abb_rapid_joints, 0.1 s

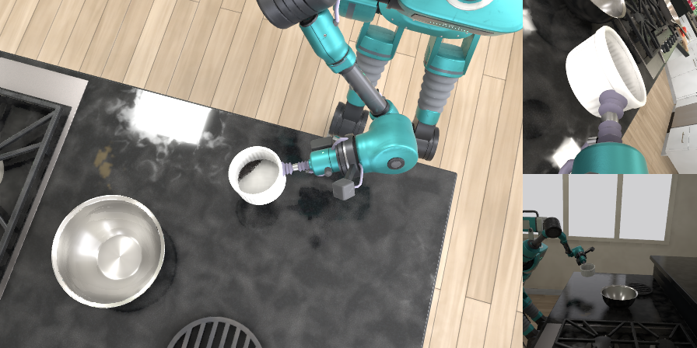R joints 166 16 -140 128 84 -106 -85, 462 -217 139, 37 -87 -32, -34 -45 83, 0. Torso joints 380. Camera 734 -176 1060, -27 -7 -96, -27 96 0
MoveAbsJ [166.0,16.4,-140.2,128.4,84.4,-106.2,-85.0], vmax, fine, tool0;
g_MoveTo 0.0;
Set_torso [380.4];

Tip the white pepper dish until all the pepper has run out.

MoveAbsJ [163.4,28.7,-136.3,123.9,74.5,-107.8,-94.1], vmax, fine, tool0;
